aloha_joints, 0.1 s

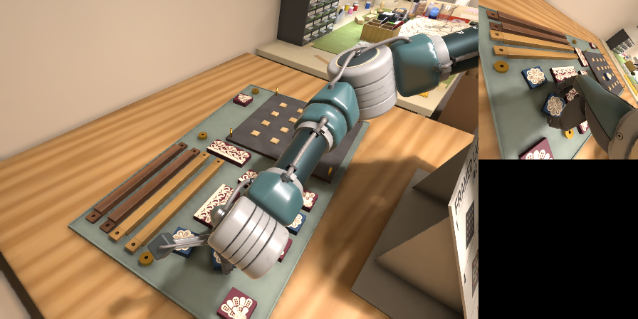R joints 64 -8 -95 65 42 -106 136, 519 114 31, 0 -1 -100, 48 -88 0, 52, tips 15 13 125, 24 80 126, 6 80 125, -10 40 66, -21 39 59. Torso joints 695. Base. Camera 407 396 522, 23 -71 -66, -94 -34 3
[1.119, -0.136, -1.652, 1.135, 0.725, -1.857, 2.374, 0.54, 0.015, 0.013, 0.125, 0.024, 0.080, 0.126, 0.006, 0.080, 0.125, -0.010, 0.040, 0.066, -0.021, 0.039, 0.059, 0.695, 0.000, 0.000, 0.000]

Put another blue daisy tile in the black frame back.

[1.110, -0.140, -1.656, 1.122, 0.718, -1.846, 2.374, 0.54, 0.015, 0.013, 0.125, 0.024, 0.080, 0.126, 0.006, 0.080, 0.125, -0.010, 0.040, 0.066, -0.021, 0.039, 0.059, 0.695, 0.000, 0.000, 0.000]
